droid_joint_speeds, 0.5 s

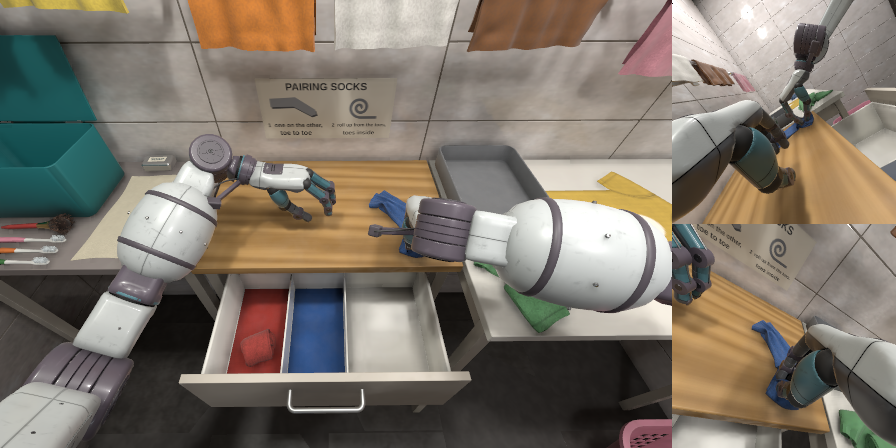R joints 86 53 -81 127 21 -87 89, 647 -172 868, 13 -3 -99, 96 -24 14, 0, tips 21 48 152, 30 68 153, 6 69 153. L joints 58 24 -22 91 94 -80 -61, 707 47 899, 0 -50 -86, 0 86 -50, 36, tips 21 -30 153, 30 -86 154, 6 -86 154. Torso joints 453. Base. Head 0 48. Camera 208 0 1408, 67 0 -74, 0 -100 0

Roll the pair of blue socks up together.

[-0.01, 0.00, 0.00, 0.00, -0.06, 0.01, 0.01, 0.90, -0.001, -0.015, 0.004, 0.000, 0.016, 0.004, 0.000, 0.013, 0.002, 0.00, 0.00, 0.00, 0.00, 0.00, 0.00, 0.00, 0.70, 0.000, 0.000, 0.000, 0.000, 0.000, 0.000, 0.000, 0.000, 0.000, 0.000, 0.000, 0.000, 0.000, 0.00, 0.00]
